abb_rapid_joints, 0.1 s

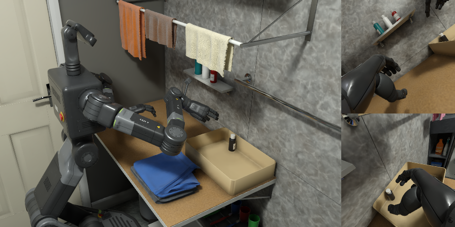R joints 62 45 -64 113 14 -98 144, 569 -252 1041, 73 19 -66, 25 -97 0, 62, tips 15 9 125, 24 85 125, 6 85 125, -10 40 66, -21 40 59. L joints 59 34 -110 132 -34 -94 99, 388 52 927, 66 -11 -74, -73 13 -67, 50, tips 15 -14 124, 21 -79 125, 4 -80 125, -13 -80 122, -27 -82 109. Torso joints 331. Base. Camera -346 -1392 1806, 46 76 -46, 85 -52 -1
T_ROB_R: MoveAbsJ [62.4,45.0,-64.4,113.2,14.0,-98.1,143.6], vmax, fine, tool0;
T_ROB_R: g_MoveTo 61.6;
T_ROB_R: Set_thumb [15.1,8.6,124.7];
T_ROB_R: Set_index [23.6,85.2,125.2];
T_ROB_R: Set_middle [5.9,85.2,125.4];
T_ROB_R: Set_ring [-9.8,40.0,66.4];
T_ROB_R: Set_little [-21.4,39.6,59.0];
T_ROB_L: MoveAbsJ [59.0,34.3,-109.8,131.5,-33.6,-94.1,98.6], vmax, fine, tool0;
T_ROB_L: g_MoveTo 50.4;
T_ROB_L: Set_thumb [14.8,-14.1,124.0];
T_ROB_L: Set_index [21.0,-79.2,125.4];
T_ROB_L: Set_middle [4.2,-79.7,125.0];
T_ROB_L: Set_ring [-12.8,-80.3,121.5];
T_ROB_L: Set_little [-27.4,-81.9,109.3];
Set_torso [331.2];
Set_base [0.0,0.0,0.0];

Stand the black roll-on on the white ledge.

T_ROB_R: MoveAbsJ [60.6,44.1,-65.8,108.3,12.3,-96.2,145.7], vmax, fine, tool0;
T_ROB_R: Set_thumb [14.4,8.7,124.7];
T_ROB_R: Set_index [23.5,85.3,125.1];
T_ROB_R: Set_middle [5.8,85.1,125.4];
T_ROB_R: Set_ring [-10.7,40.0,66.0];
T_ROB_R: Set_little [-21.2,39.6,59.1];
T_ROB_L: g_MoveTo 50.5;
T_ROB_L: Set_thumb [15.5,-13.5,124.4];
T_ROB_L: Set_index [21.1,-79.8,125.5];
T_ROB_L: Set_middle [4.2,-79.5,125.0];
T_ROB_L: Set_little [-27.4,-82.1,109.3];
Set_base [0.0,0.1,0.0];
